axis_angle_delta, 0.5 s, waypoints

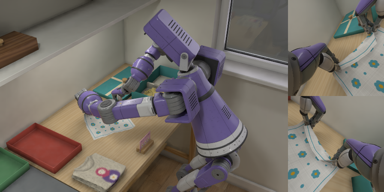R 551 -81 60, 7 -6 -100, 98 -20 8, 0, tips 15 39 124, 21 51 126, 4 51 126, -12 47 121. L 666 62 59, 6 -6 -100, -59 80 -8, 0, tips 15 -37 125, 22 -49 125, 3 -45 125, -13 -47 122. Base. Camera -427 1374 1281, 40 -73 -55, -88 -48 0

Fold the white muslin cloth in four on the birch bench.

right position: 1.1 -0.9 -0.6; rotation: 0.40 -0.90 -0.16 0.2; thumb: 0.5 3.2 -1.6; index: -0.2 -2.0 -0.9; middle: 0.1 -1.1 -0.6; ring: 0.0 0.0 0.0
left position: 1.1 -0.9 -0.5; rotation: 0.40 -0.91 0.07 0.4; thumb: 0.4 -3.5 -1.8; index: -0.4 2.0 -1.0; middle: 0.3 0.8 -0.5
